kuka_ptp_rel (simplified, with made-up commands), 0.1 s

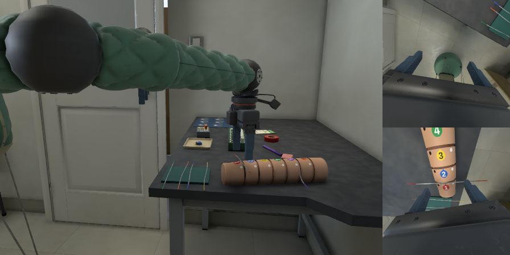R joints 93 29 -97 80 -87 85 42, 919 -117 876, 0 0 -100, 14 -99 0, 83. L joints 92 52 -81 125 97 -98 74, 616 180 989, 0 0 -100, 0 -100 0, 110. Torso joints 563. Camera 729 -882 1112, 6 98 -21, 100 -6 0

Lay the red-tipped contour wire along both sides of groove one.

R: PTP_REL {A1 0.01, A2 -0.03, A3 0.01, A4 0.01, A5 0.01, A6 0.03, A7 1.30}
